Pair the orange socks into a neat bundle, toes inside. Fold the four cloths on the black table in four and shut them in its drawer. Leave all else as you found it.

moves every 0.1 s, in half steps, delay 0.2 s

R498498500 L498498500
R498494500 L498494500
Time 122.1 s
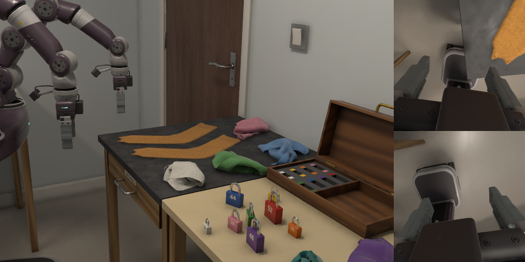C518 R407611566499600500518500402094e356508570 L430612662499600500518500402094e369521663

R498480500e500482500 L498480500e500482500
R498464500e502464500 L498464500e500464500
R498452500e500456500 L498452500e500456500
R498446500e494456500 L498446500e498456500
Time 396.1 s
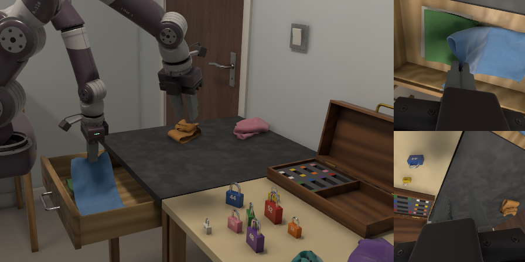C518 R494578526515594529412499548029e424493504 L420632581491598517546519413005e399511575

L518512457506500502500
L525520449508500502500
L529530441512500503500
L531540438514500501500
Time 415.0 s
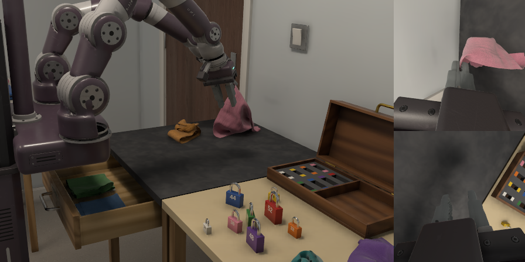C518 R525587587530594516591477465029e461493545 L536586655566574515429567479003e437516625

hold
hold
L498498498
hold
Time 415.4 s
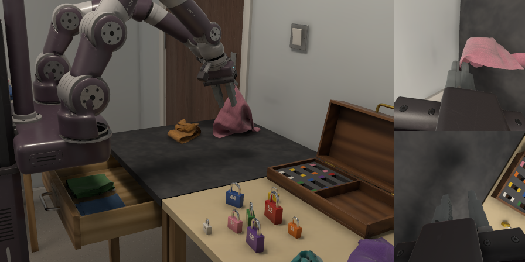C518 R525587587530594516591477465029e461493545 L536586655565574515429567479003e437516625

R499504516498492500503 L492500506
R499514544494480498500 L481504519500496500500
R500522564492470498500 L472508530500494502500
R500526570492466500500 L470512534
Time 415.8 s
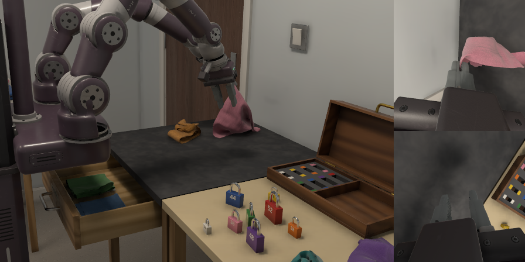C518 R525588590529594516592477470032e462493546 L535587656565574515429567478003e437516625

R498526568492466500500 L470514530500496502500
R496526564492468500500 L472512528502494502500
R497526560492468498503 L472512528502494502500
R497528558492466498500 L472514528
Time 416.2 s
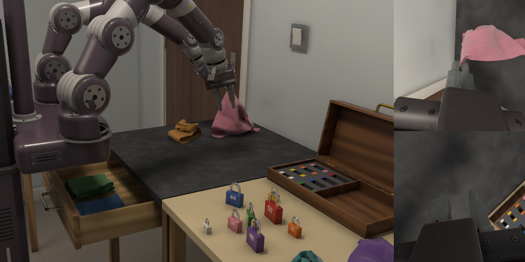C518 R525594606525596516597475498032e468501558 L528590664563575518429566475003e434516628

R497530558492466500500 L472518528500496500500
R497532558494468500500 L474516529500494500500
R497532554494470498500 L474518527500494502500
R495532552494470498500 L477520525500494502500
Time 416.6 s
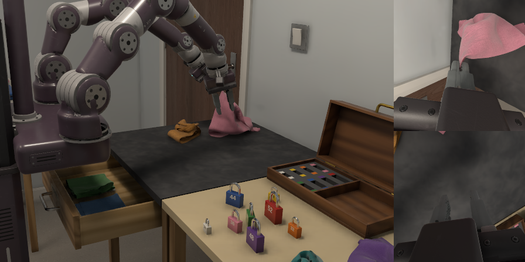C518 R525601619521597516594476524035e472510567 L523594671563575520430566473003e432517630

R495532552496470498500 L476522527
R495534550496470498500 L476522527500496502500
R495536550494468500500 L475524525500494502500
R495536548494468500500 L477526523
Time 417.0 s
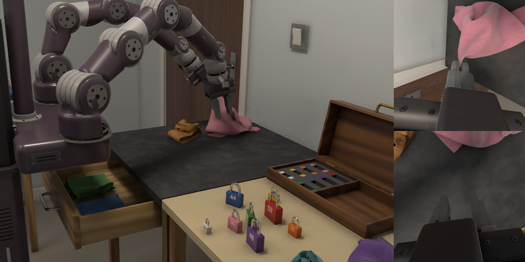C518 R525609631519597515586476545035e474520575 L518599677561576522430565470003e430520633

R495536544496470498500 L477526525500496500500
R494538542496470498500 L477526525500494500500
R494530532496476498500 L483520517
R497512514 L492510506
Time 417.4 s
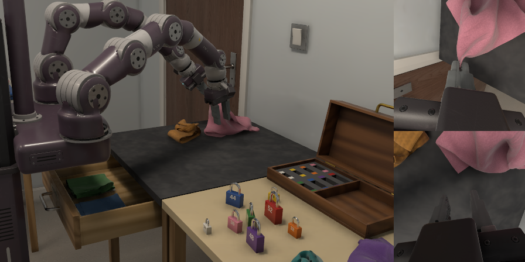C518 R524617641515598515573479565035e476533582 L513605682560576524431564468003e429524635

hold
hold
hold
hold
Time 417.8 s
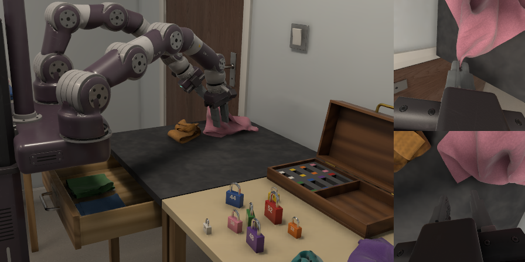C518 R524619643515598515570479569035e476536584 L512606683560576525431564467003e429525636

hold
R500498496
L500498498
hold
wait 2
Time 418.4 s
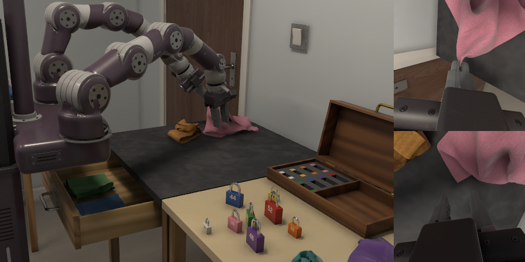C518 R524619643515598515570479569035e476536584 L512607684560576525431564467003e429525636

R500502500500494500500 L504482496
R500508502500488500500 L510466495
R500510502500488500500 L514460493
R500510502500488500500 L514460493
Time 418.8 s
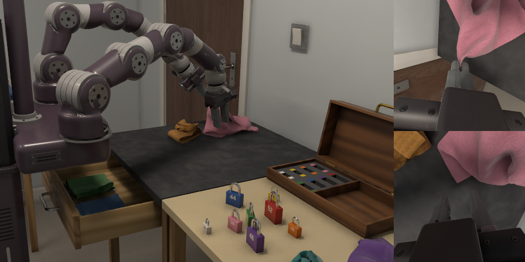C518 R524620644514598515566479572035e477537584 L514603683560576525431565467003e429523635

R500508502500488500500 L514460493
R500508502500488500500 L514460493
R500510502502488500500e504514502 L512462493e510476499
R500508500502488500500e504514500 L512464493e508480498
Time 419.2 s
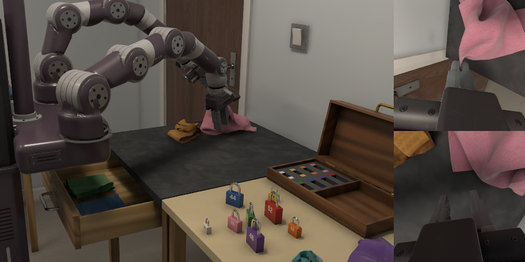C518 R524622644513598516560480577035e477539584 L517596682560576525431565467003e430519635

R500504500 L508476494
hold
hold
hold
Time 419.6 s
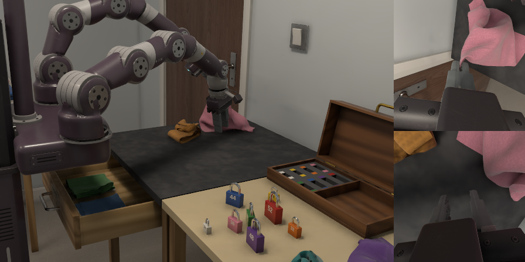C518 R524624645511598517555479581035e478542584 L519590681560576525431564467003e431515634

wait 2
R499484478506512498497 L498482496
R499472456512526497500 L498466494
R497464448514532497500 L498458492
R497468450514532497500 L499460490502502498500
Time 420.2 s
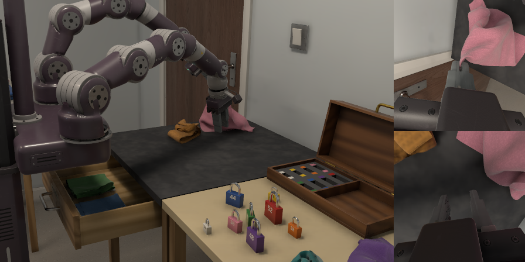C518 R525622643514597520560476576032e477533581 L519588681560576525431564467003e430513633

R497472454514530497500 L501464488
R497474454514530499500 L501466488
R497476456514530499497 L501466486
R494478458516530499500 L503466484500502498500
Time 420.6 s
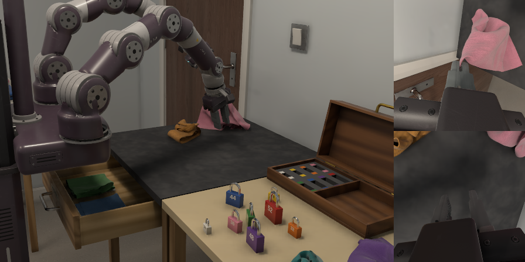C518 R524616632522594527575466557032e474519573 L519580679560576525431565468003e428510632

R494480462518528499500 L503468482500504498500
R494482464518528497500 L503470478500504498500
R492484463518528497500 L505470474500504498500
R492484461520526499500 L508472472500504498500
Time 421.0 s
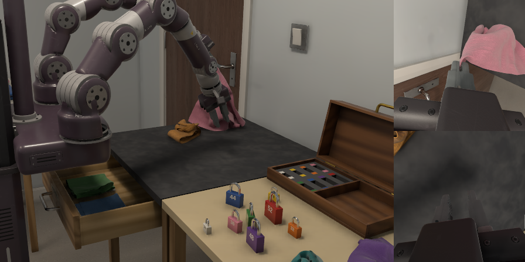C518 R523612623530590533585459533029e471511567 L520573676562575524431566470003e426507629

R492484463522526499500 L508472468502506498500
R490486463522526499500 L510472465502506496500
R490486465522524499500 L510474461
R492486467522524499500 L512476461500504498500
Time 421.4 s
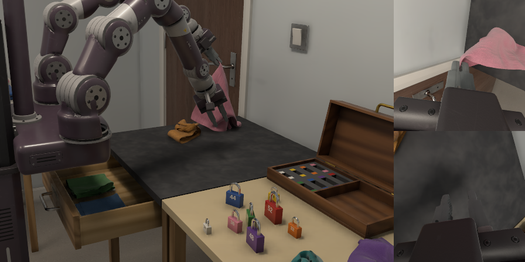C518 R521609616539583540589455508029e468506561 L522567670564574522431567473003e425505626

R492488469524524501500 L512476461500506498500
R492492473524522501500 L512478461500506498500
R491492477524522501500 L512482461500504498500
R491492481524522501500 L512484463500504496500
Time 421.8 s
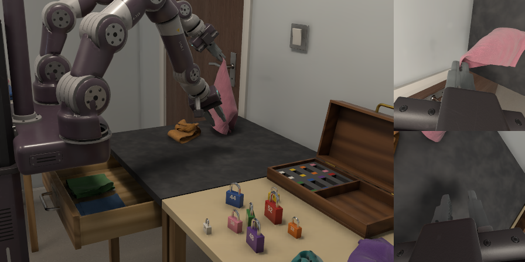C518 R519606609547575546588455484029e466503557 L525563662565573520431568475003e425503623

R491494483524520501500 L510486463500504496500
R493496488524518501500 L510486465500504498500
R493496490526516502500 L510486465
R493496490526516502500 L510488465500504498500
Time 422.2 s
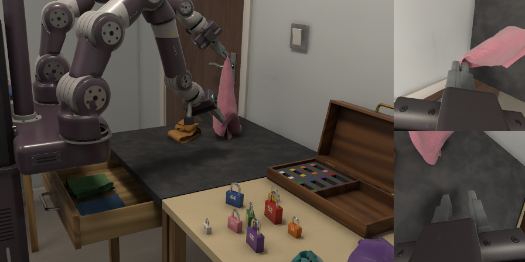C518 R518605606553568550585460464029e465503556 L527560654567572519432570477003e424502621

R493494490528516502500 L510488463
R493494490528516502500 L510488463500504498500
R492496492528516504500 L512490463
R494496494528514504500 L512490463500502498500
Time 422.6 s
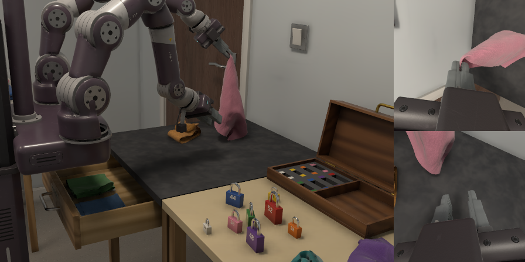C518 R516604604559558556579470447029e466505556 L530558647568571517432570479003e425502618

R494496494528512504500 L512490463500504498500
R494494494528512504500 L510492463500504498500
R496494496530512504500 L510494461500504498500
R496494496528510504500 L510496465
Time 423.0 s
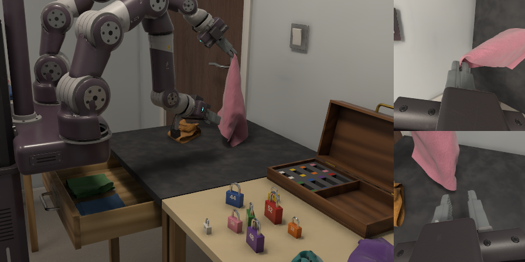C518 R515604602564547560573485433029e467509558 L533556639570570516432571481003e426501615

R496496498516506503500 L507498478500502498500
hold
hold
hold
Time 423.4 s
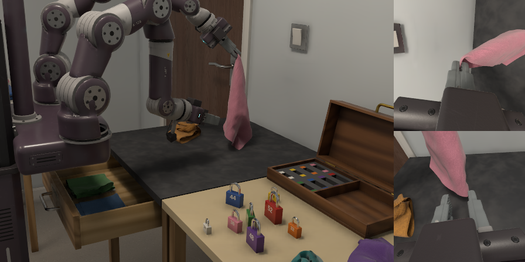C518 R515603601568538563568500427029e469512559 L535555632571569515433572482003e427502613

hold
L498498498
R498500500
hold
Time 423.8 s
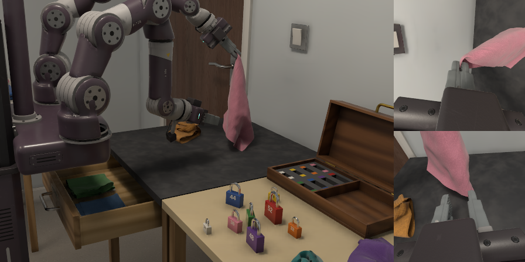C518 R515603601568538563568500427029e469513559 L535555632571569514433572482003e427502613

hold
hold
hold
hold
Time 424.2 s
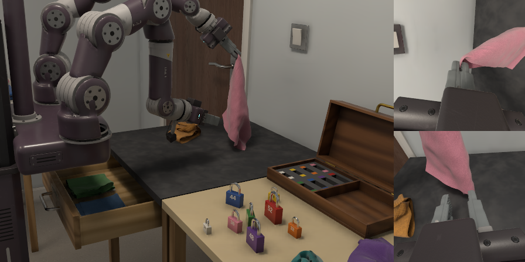C518 R515603602568538563568500427029e469513559 L535555632571569514433572482003e427502613

hold
hold
hold
hold
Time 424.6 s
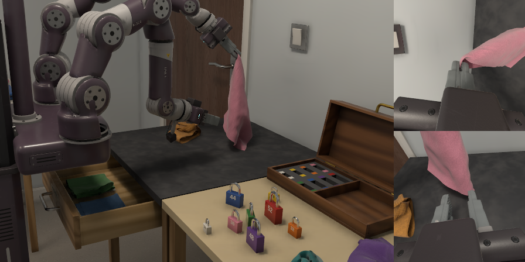C518 R515603602568538563568500427029e469513559 L535555632571569514433572482003e427502613

hold
hold
hold
hold
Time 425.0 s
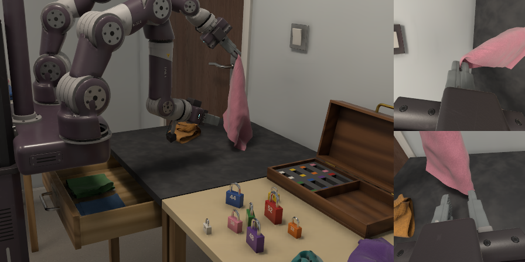C518 R515603602568538563568500427029e469513559 L535555632571569514433572482003e427502613

hold
hold
hold
hold
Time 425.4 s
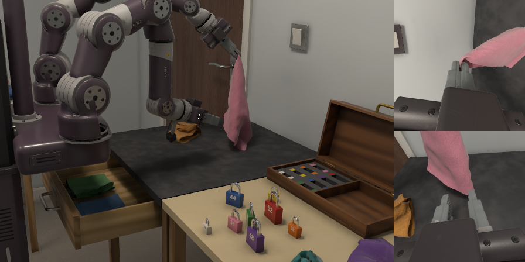C518 R515603602568538563568500427029e469513559 L535555632571569514433572482003e427502613

hold
hold
hold
hold
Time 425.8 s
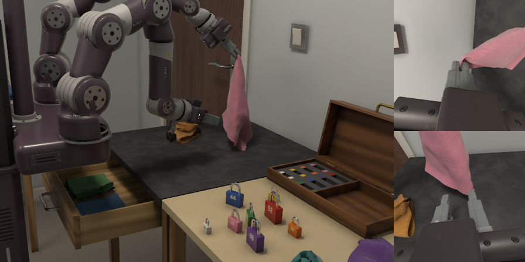C518 R515603602568538563568500427029e469513559 L535555632571569514433572482003e427502613

hold
hold
hold
R496490500502500498500 L496476498492488500500
R494484500502502498500 L494456498482476499500
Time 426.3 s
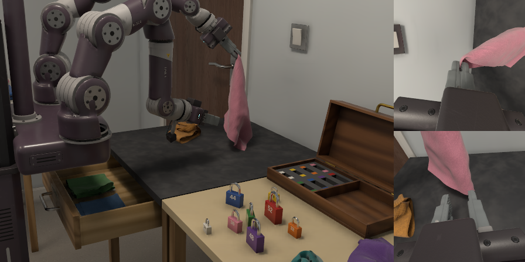C518 R515603602568538563568500427029e469513559 L535555632571569514433572482003e427502613

R492482498502502498500 L492450498478472499500
R494482498502502496500 L494456498478472497500
R494482500502502496500 L496464498478472497500
R494486500502502498500 L496474498478472497500
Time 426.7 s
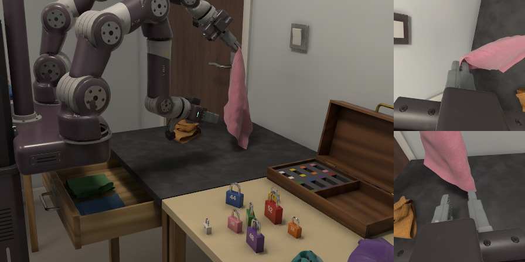C518 R514600601569536563567500426029e467511559 L535547631569571517438569462003e426500612

R496488500502502498500 L494482498480474495500
R496488500 L494490500482474493500
R496488500502500498500 L494492500482474493500
R496490500502502498500 L494492500482474493500
